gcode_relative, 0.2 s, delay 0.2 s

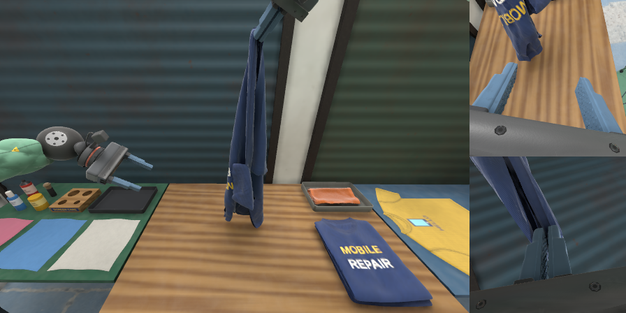R 662 -60 1598, 56 49 -67, -36 87 34, 4. L 571 288 1228, 11 -80 -59, -93 13 -36, 67. Base. Head 0 29. Camera 152 3 1533, 87 0 -49, 0 -100 0

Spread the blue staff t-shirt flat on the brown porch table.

T1 G91 G1 X1.7 Y2.5 Z23.9 A1.0 B-1.5 C0.2 S0.0
T2 G91 G1 X-0.2 Y-8.7 Z9.4 A-5.2 B2.1 C4.3 S70.6
